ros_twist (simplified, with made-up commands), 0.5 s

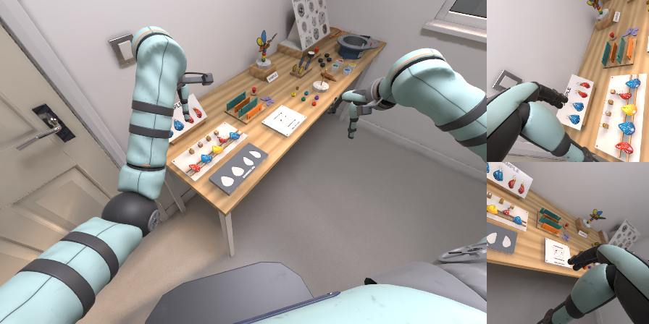R 418 -366 320, 0 -1 -100, 100 0 0, 81, tips 13 -10 103, 18 89 104, 3 90 105. L 560 28 334, 0 0 -100, -100 0 0, 81, tips 13 10 103, 18 -89 104, 3 -89 105. Base. Head -14 51. Camera 81 -10 679, 59 -16 -79, -24 -97 1

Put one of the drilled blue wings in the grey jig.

right_twist: {linear: {x: 0.000, y: -0.008, z: -0.003}, angular: {x: 0.01, y: 0.00, z: 0.00}}
right_gripper: {position: 0.081}
right_thumb: {thumb_x: 0.000, thumb_y: 0.000, thumb_z: 0.000}
right_index: {index_x: 0.000, index_y: 0.000, index_z: 0.000}
right_middle: {middle_x: 0.000, middle_y: 0.000, middle_z: 0.000}
left_twist: {linear: {x: 0.000, y: -0.008, z: 0.000}, angular: {x: 0.01, y: 0.00, z: 0.00}}
left_gripper: {position: 0.081}
left_thumb: {thumb_x: 0.000, thumb_y: 0.000, thumb_z: 0.000}
left_index: {index_x: 0.000, index_y: 0.000, index_z: 0.000}
left_middle: {middle_x: 0.000, middle_y: 0.000, middle_z: 0.000}
cmd_vel: {linear: {x: 0.053, y: -0.176}, angular: {z: 0.187}}
head: {pan: 0.00, tilt: 0.00}
